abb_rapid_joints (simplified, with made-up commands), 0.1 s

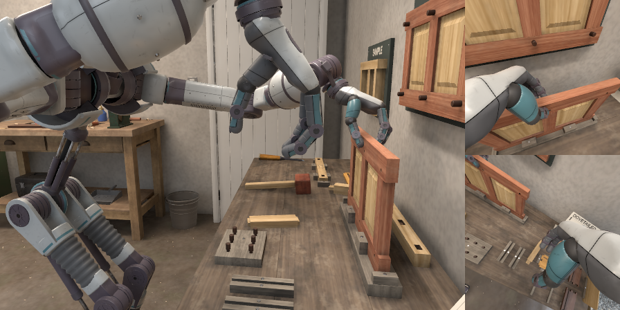R joints 112 73 -60 96 88 -99 22, 658 -502 377, -39 5 -92, 92 2 -39, 70, tips 21 13 153, 33 103 155, 9 104 154. L joints 106 24 -66 85 56 -66 67, 899 -83 289, 0 -45 -89, -100 0 0, 18, tips 21 -41 153, 33 -79 154, 9 -79 154. Torso joints 413. Base. Camera 709 -1045 466, -18 96 -22, 98 18 -2
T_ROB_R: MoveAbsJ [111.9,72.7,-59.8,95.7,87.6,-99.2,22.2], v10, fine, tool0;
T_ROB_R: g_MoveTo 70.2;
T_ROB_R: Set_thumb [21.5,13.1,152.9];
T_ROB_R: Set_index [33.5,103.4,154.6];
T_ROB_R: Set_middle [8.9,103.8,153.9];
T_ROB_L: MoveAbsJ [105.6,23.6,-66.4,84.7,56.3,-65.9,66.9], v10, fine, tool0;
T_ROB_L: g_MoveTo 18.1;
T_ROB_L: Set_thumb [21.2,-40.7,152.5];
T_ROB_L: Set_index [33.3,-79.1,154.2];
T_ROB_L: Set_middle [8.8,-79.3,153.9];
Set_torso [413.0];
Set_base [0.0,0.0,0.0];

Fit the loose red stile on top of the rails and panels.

T_ROB_R: MoveAbsJ [112.1,72.7,-59.9,95.6,87.7,-99.2,22.2], v10, fine, tool0;
T_ROB_R: g_MoveTo 70.0;
T_ROB_R: Set_thumb [21.6,13.3,152.9];
T_ROB_R: Set_index [33.5,103.3,154.6];
T_ROB_R: Set_middle [9.0,104.2,153.9];
T_ROB_L: MoveAbsJ [105.6,23.6,-66.7,84.6,56.4,-65.6,67.0], v40, fine, tool0;
T_ROB_L: g_MoveTo 3.2;
T_ROB_L: Set_thumb [25.3,-64.9,143.6];
T_ROB_L: Set_index [31.5,-65.3,149.6];
T_ROB_L: Set_middle [8.1,-67.9,149.4];
Set_torso [412.0];
Set_base [-0.2,-0.1,0.0];
